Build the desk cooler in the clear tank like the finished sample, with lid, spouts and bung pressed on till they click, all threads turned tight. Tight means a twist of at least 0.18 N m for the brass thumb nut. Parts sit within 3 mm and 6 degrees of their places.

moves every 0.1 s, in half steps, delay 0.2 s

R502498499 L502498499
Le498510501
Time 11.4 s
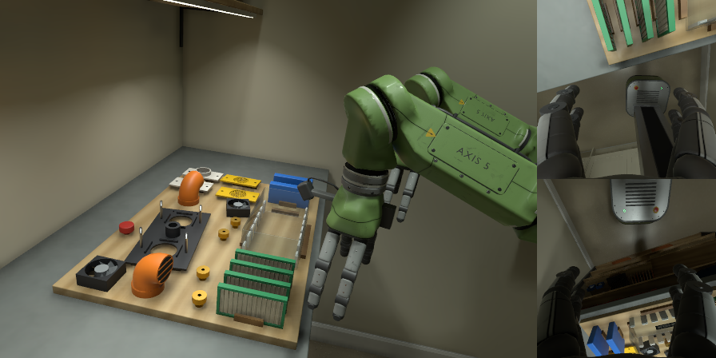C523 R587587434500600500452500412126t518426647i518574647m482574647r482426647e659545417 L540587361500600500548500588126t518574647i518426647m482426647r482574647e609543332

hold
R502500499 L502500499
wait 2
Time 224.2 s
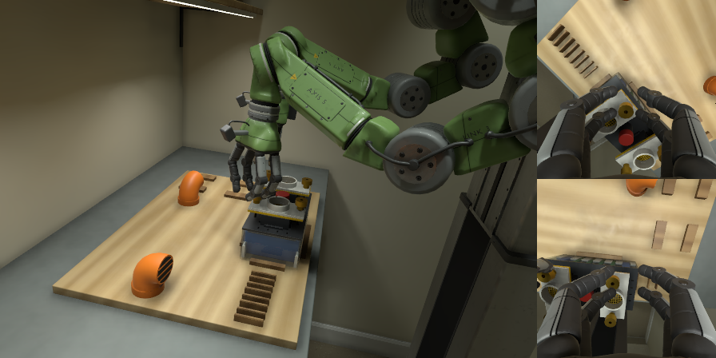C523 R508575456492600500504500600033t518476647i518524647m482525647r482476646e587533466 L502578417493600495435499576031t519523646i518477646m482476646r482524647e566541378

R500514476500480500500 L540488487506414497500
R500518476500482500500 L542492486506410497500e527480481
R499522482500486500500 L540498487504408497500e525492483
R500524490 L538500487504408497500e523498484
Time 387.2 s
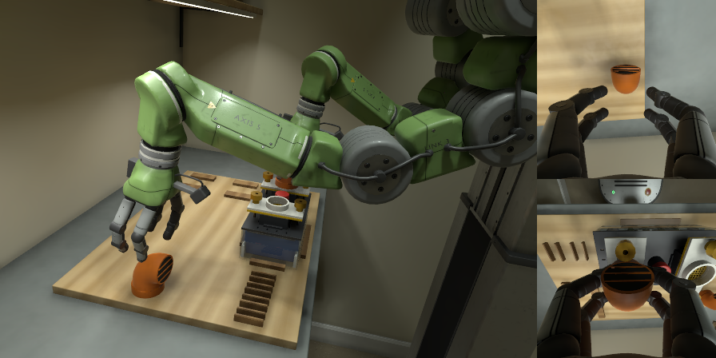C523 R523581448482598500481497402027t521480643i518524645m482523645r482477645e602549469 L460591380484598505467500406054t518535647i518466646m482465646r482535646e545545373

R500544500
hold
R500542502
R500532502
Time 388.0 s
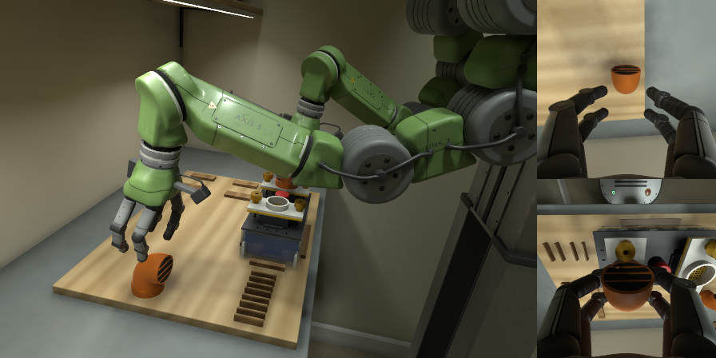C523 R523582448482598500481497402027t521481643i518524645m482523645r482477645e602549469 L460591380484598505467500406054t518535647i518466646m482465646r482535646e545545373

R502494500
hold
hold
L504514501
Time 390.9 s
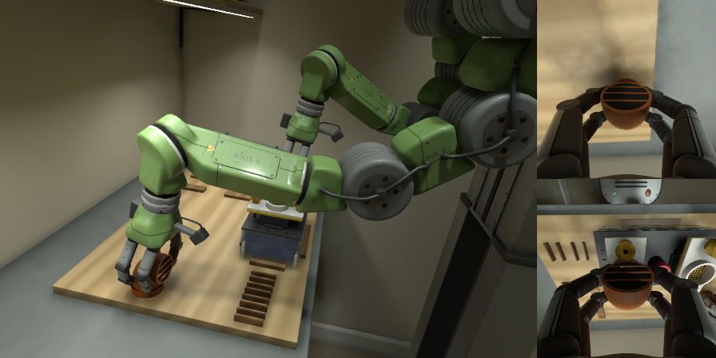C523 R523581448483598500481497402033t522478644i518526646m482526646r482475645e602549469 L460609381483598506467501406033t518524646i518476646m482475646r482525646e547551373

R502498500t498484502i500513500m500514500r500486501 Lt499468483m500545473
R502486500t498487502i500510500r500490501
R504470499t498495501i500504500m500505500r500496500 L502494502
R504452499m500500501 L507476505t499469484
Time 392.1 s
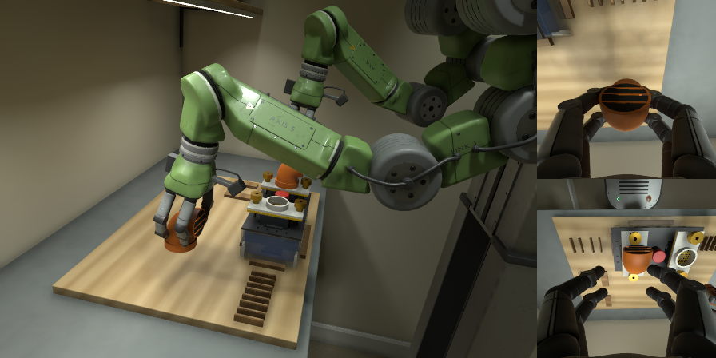C523 R525562454486599501481498402059t518462646i518537647m482538646r482463646e600537468 L474588391482598505470500405029t520521645i518477646m482477645r482523645e557547374

R513532563500500490500 L576452551502496498500
R513542561500500490500 L580458551502494498500
R512544557501500492500 L581456552500494498500
R512550553501500494500 L583462554500496498500
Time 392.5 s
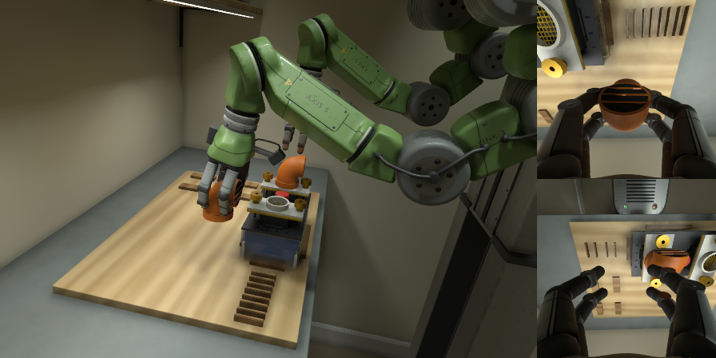C523 R527568467494600500481499402059t518462646i518537647m482538646r482463646e602536468 L490578401482598505473500404029t520521644i518477646m482477645r482523645e568544374

R511554547501500494500 L583470554502496498500e532486486
R508550535501502494500 L581480552502496498500e526496485
R506546523e502520498 L574494548502496498500e520500486
R502538512502500500500e506518499 L553510535
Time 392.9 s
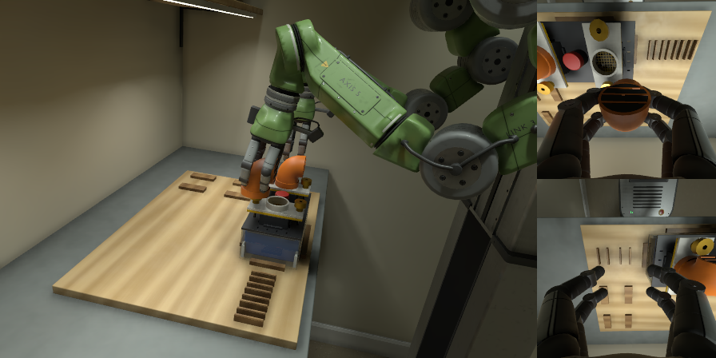C523 R529579478499600499481499402059t518462646i518537647m482538646r482463646e602540467 L507571412482598504477500403029t520521644i518477646m482477645r482523645e576540371

R502534502e506516499 L532522521500498498500t498459474i501557452m501557453r501444456
R502518498 L516518509t498461476i501556455m501555456r501446459
L507506503t498466481i501551464m501551465r501451468
R500498500 L502500500502500498500t498471485i501546471m501545472r501456475
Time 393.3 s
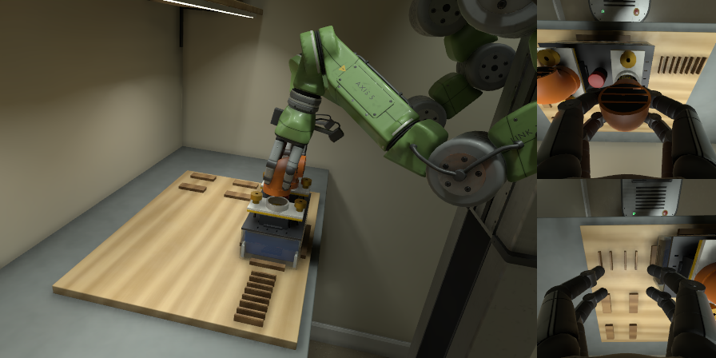C523 R530587480500600500481500402059t518462646i518537647m482538646r482463646e603544467 L516573419482598504479500402029t519521645i518477646m482477645r482523645e579542369

Li501546471m501545472r501456474
Li501546471m501545472r501456474
L502500500i501546471m501545472r501456474
L502502500i501546471m501545472r501456475
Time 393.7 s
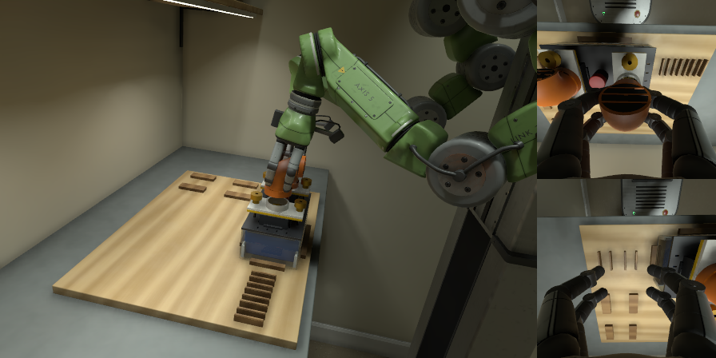C523 R530587480500600500481500402059t518462646i518537647m482538646r482463646e603544467 L516574419484599504479501402029t519521645i518477646m482477645r482523645e579542369

L502504500i501546471m501545472r502456475
L502508498502502502500i501546471m502545472r502456475
L503512495505504503500i502546471m502545472r502456475
L505518495505506503500t498470486i502546471m502545472r502456475
L503520495504504501500i502546471m502545472r502456475
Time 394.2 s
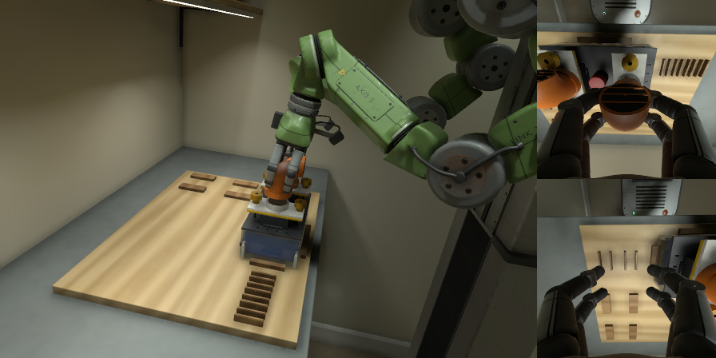C523 R530587480500600500481500402059t518462646i518537647m482538646r482463646e603544467 L516575419483598505479501402029t519522645i518477646m482477645r482523645e580543368

L502524498i502546471m502545472r502456475
L502524498t498470485i502546471m502545472r502456475
L504520499500502500500t498468484i502548468m502548469r502454472
L502520500t499463478i500552463m500552463r500449465
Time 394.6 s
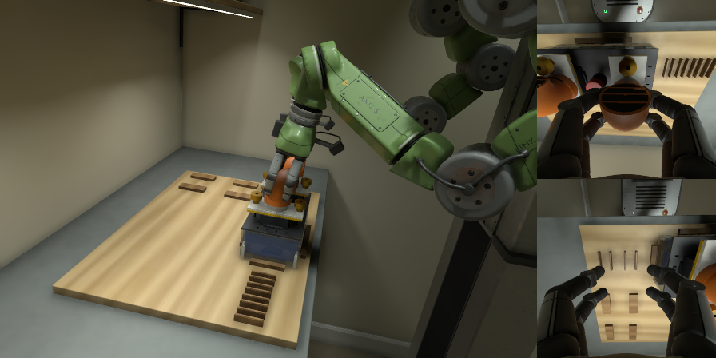C523 R530587480500600500481500402059t518462646i518537647m482538646r482463646e603544467 L517579418482598508476504403029t519522645i518477646m482477645r482523645e582546367

Lt499459474i500555457m500555457r500446458
Lt499458472i500557453m500557453r500444455
L502518498
L502506498
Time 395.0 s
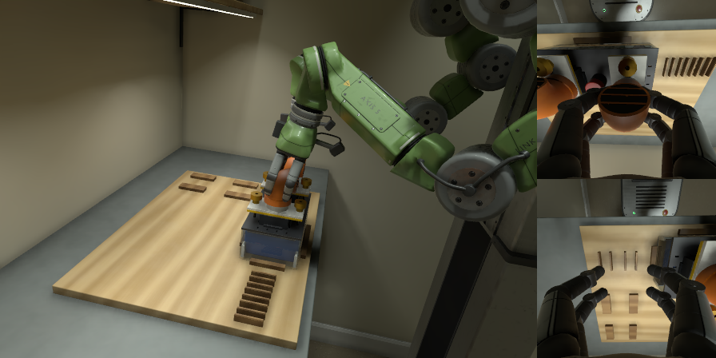C523 R530587480500600500481500402059t518462646i518537647m482538646r482463646e603544467 L517579418481598508475503403029t519521644i518476645m482477645r482523645e582546367

L502492498
L500468500t498461475i500556457m500555457r500446459
L502468500t498466480i500551465m500550465r500451467
L502480500t498470485i500545473m500545473r500456475
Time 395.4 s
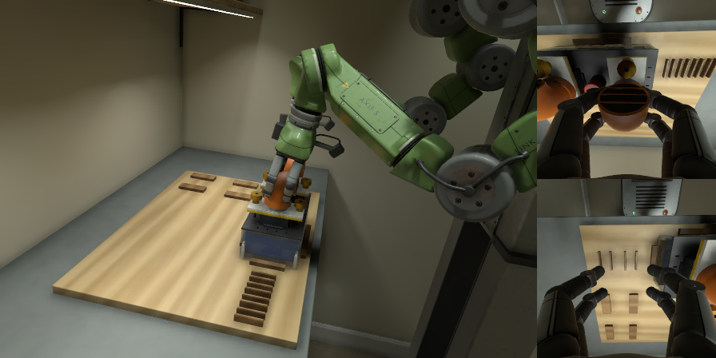C523 R530587480500600500481500402059t518462646i518537647m482538646r482463646e603544467 L517579418482598508475503403028t520520644i518476646m482477645r482522645e582546366

R502500500
L502498500
hold
L502500500
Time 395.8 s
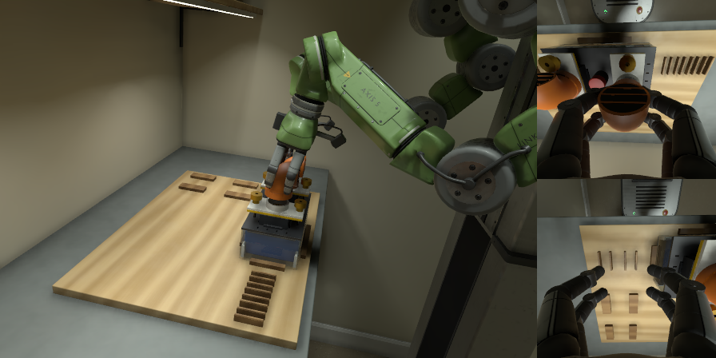C523 R530587480500600500481500402059t518462646i518537647m482538646r482463646e603544467 L517575418482598509475504403029t520521644i518477646m482477645r482523645e582544367

L502508500
L502518500502500500500
L502520500
L502518498
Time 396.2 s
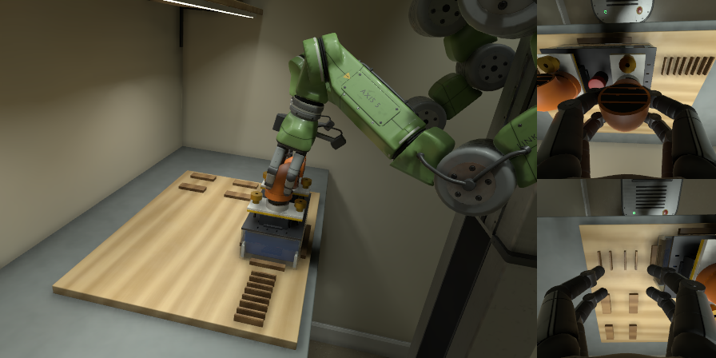C523 R530587480500600500481500402059t518462646i518537647m482538646r482463646e603544467 L517576418482598509475504403029t520521644i518477646m482477645r482523645e582544367

L502518498
L502518500
L502512500
hold
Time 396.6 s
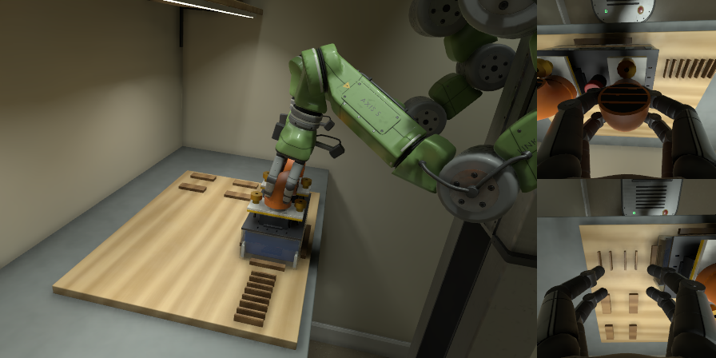C523 R530587480500600500481500402059t518462646i518537647m482538646r482463646e603544467 L517580418482598509475505403029t520521644i518477646m482477645r482523645e583546366

Lr500456474
hold
L502500500
L502504500
L502508500
L502514500t498467482i500547470m500547470r500454471
L502520500t498463478i500552464m500551464r500449465
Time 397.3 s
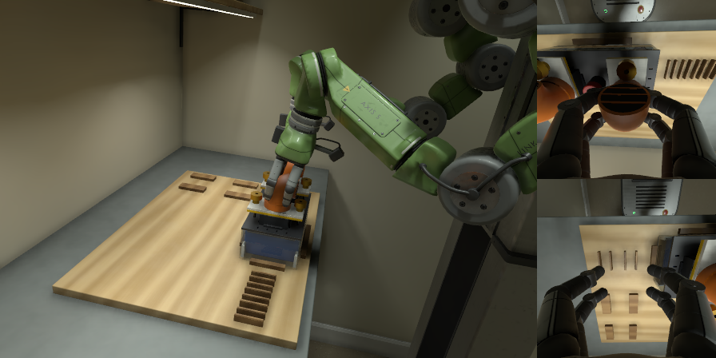C523 R530587480500600500481500402059t518462646i518537647m482538646r482463646e603544467 L517581418482598509475505403029t520521644i518477646m482477645r482523645e583547366

L502526500t498460474i500555457m500555458r500446459
L502530500t498459472i500557453m500557453r500444455
L502534502m500557454
L502538502
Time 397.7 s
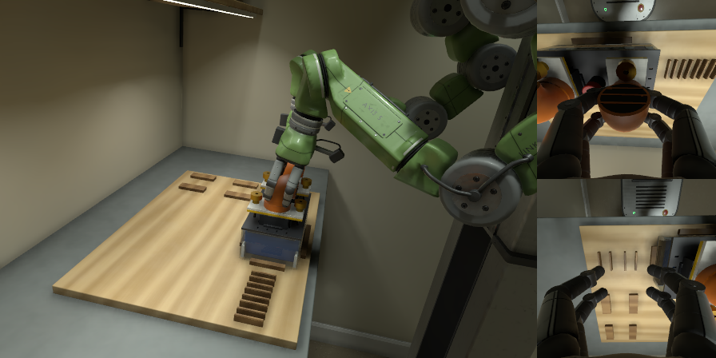C523 R530587480500600500481500402059t518462646i518537647m482538646r482463646e603544467 L517582418481598510475505403029t520521644i518476645m482477645r482523645e583547365

L502540500
L502542500
hold
hold
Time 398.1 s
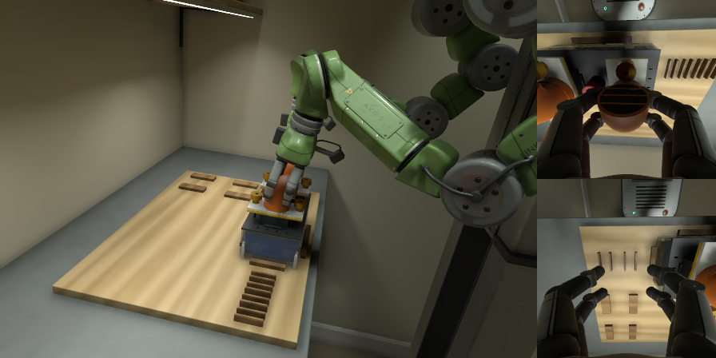C523 R530587480500600500481500402059t518462646i518537647m482538646r482463646e603544467 L517582418481598510475505403029t520520643i518476645m482477645r482523644e583547365

L502532502
L502520500
L502512500
L502502502
L502498502
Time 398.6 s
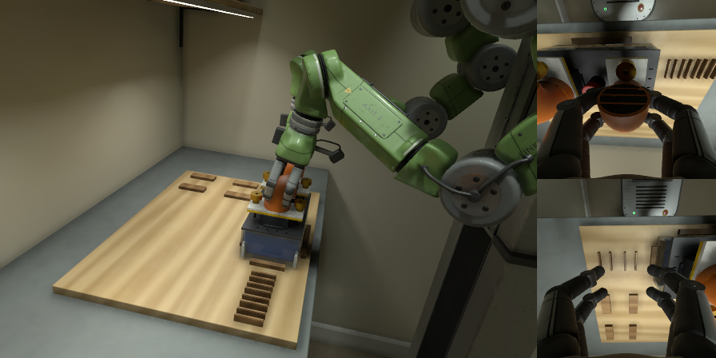C523 R530587480500600500481500402059t518462646i518537647m482538646r482463646e603544467 L517582418481598510475505403029t520520643i518476645m482477645r482522644e583547366

L502494502
hold
hold
L502496502t499467482i500548469m500548469r500453470
L502498502t500488496i500519494m500519494r500481494
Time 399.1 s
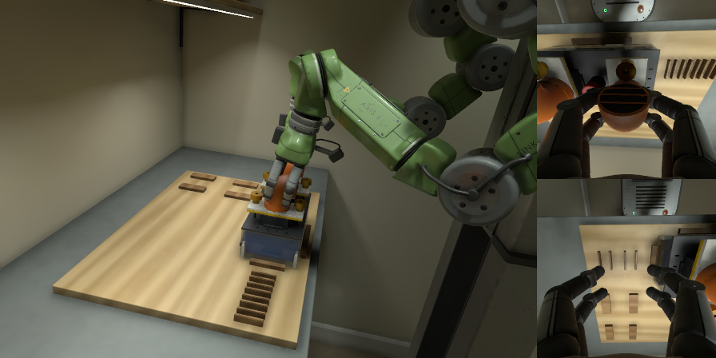C523 R530587480500600500481500402059t518462646i518537647m482538646r482463646e603544467 L517582418482598509475505403028t520520643i518476645m482477645r482523644e583547365

Lt500501500i500499500m500500501r500500501
L502500500t499501500m500499500r500501500
Lt499501500i500498500m500499500r500501500
Lt499501499i500498499m500498499r500501499
Lt499505500i500494500m500493500r500505500
L502498500t499513501i500488500m500487500r500512501
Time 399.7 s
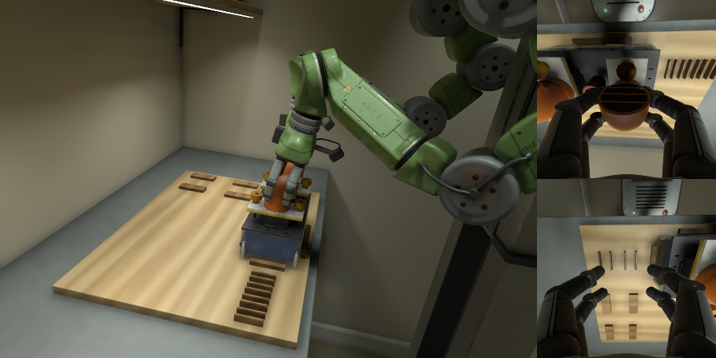C523 R530587480500600500481500402059t518462646i518537647m482538646r482463646e603544467 L517581418482598509475505403034t520524644i518474646m482474646r482525645e583547365

L502480500t499515502i500490501m500488500r500514501
L502460500t499508502i500494501m500494500r500508501
L502440500t500501501m500499500r500502500
L502428498
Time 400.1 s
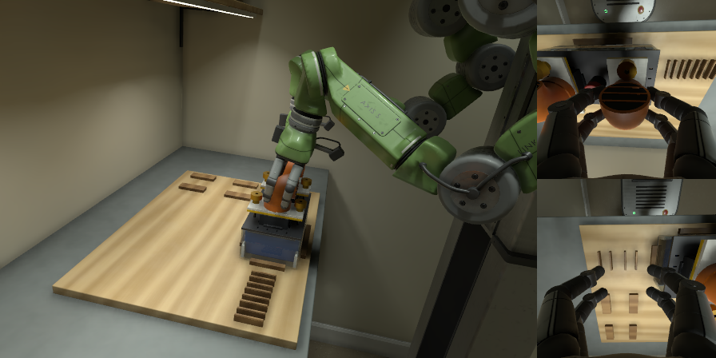C523 R530587480500600500481500402059t518462646i518537647m482538646r482463646e603544467 L517580418482598509475505403056t519536645i518464646m482463646r482535646e583546366

L498436490r500499500e492472510
L496454476e497486505
L491474453e510496498
L487490429e521500494
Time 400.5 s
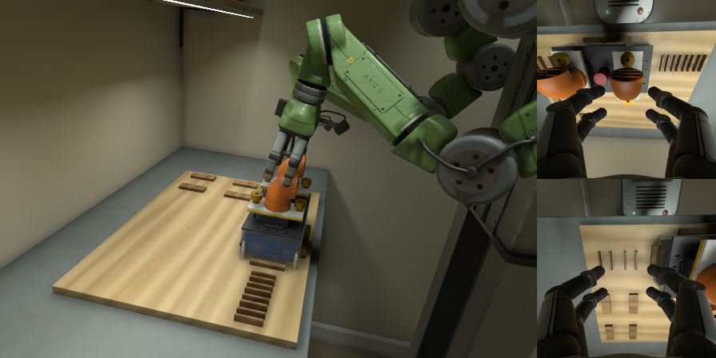C523 R530587480500600500481500402059t518462646i518537647m482538646r482463646e603544467 L517567417482598510475505403060t519537646i518462647m482462646r482538646e581540367

L485504415
L484514411
L486520423
L489520441
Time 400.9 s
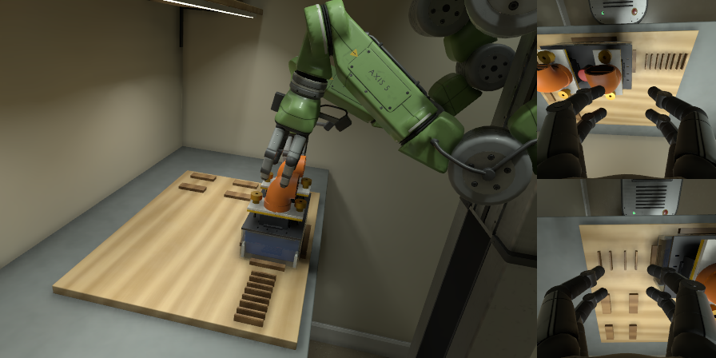C523 R530587480500600500481500402059t518462646i518537647m482538646r482463646e603544467 L514564404482598510475505403059t519537646i518462647m482462646r482537646e585540367

L494512469
hold
hold
hold
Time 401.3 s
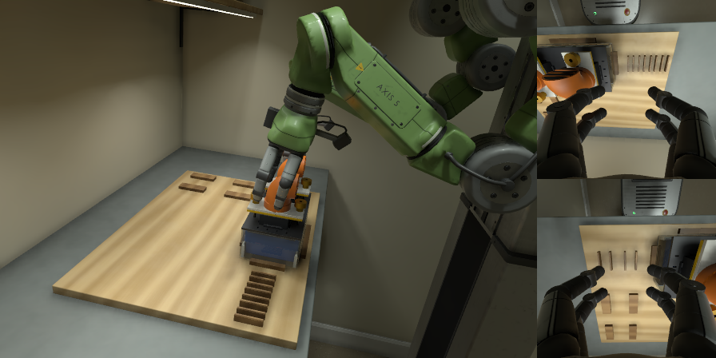C523 R530587480500600500481500402059t518462646i518537647m482538646r482463646e603544467 L512567392483598510475506403059t519537646i518462647m482462646r482537646e588542368

hold
hold
hold
hold
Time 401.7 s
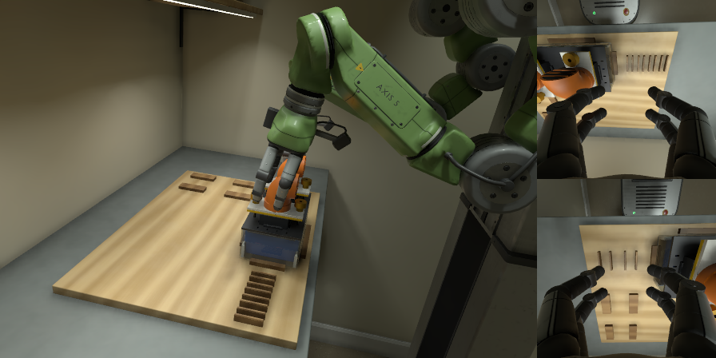C523 R530587480500600500481500402059t518462646i518537647m482538646r482463646e603544467 L512567392482598509475505403059t519537646i518462647m482462646r482537646e588542368

hold
hold
hold
hold
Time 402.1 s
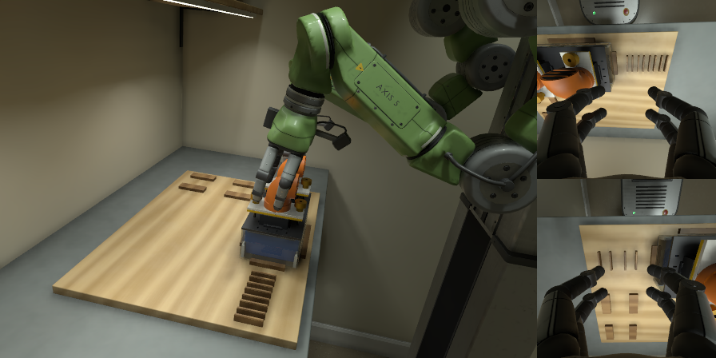C523 R530587480500600500481500402059t518462646i518537647m482538646r482463646e603544467 L512567392482598509475505403059t519537646i518462647m482462646r482537646e588542368

hold
